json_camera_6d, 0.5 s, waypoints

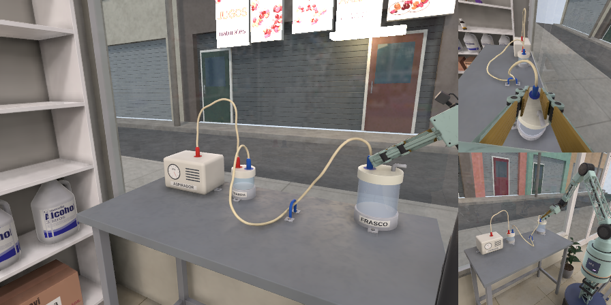R 444 14 829, -56 43 71, 71 -19 68, 32. Base. Camera 435, -3 -97 -24
{"arm": {"position": [0.444, 0.014, 0.829], "rotation": [-0.423, -0.883, 0.202, 0.713, -0.187, 0.676], "gripper": 0.032}, "base": [0.000, 0.000, 0.000]}

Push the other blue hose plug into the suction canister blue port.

{"arm": {"position": [0.466, -0.030, 0.759], "rotation": [-0.422, -0.884, 0.202, 0.712, -0.186, 0.677], "gripper": 0.032}, "base": [0.000, 0.000, 0.000]}
